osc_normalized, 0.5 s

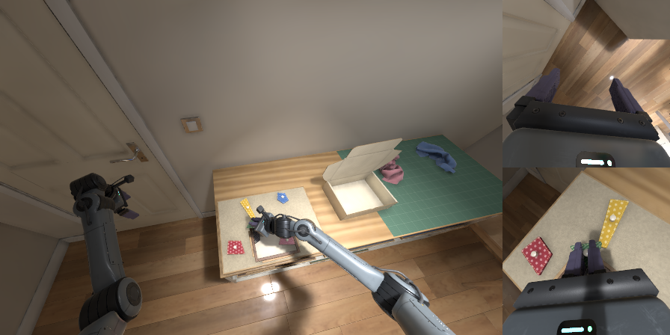R 498 -76 85, 45 49 -75, 74 -67 1, 13. L 623 441 220, 9 -3 -100, -88 -47 -7, 94. Camera 232 -14 899, 59 -11 -80, -19 -98 0

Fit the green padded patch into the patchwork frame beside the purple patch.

[-0.161, -0.175, -0.002, -0.001, 0.001, 0.524, 0.82, 0.000, 0.000, 0.000, 0.000, 0.000, 0.000, -1.00]
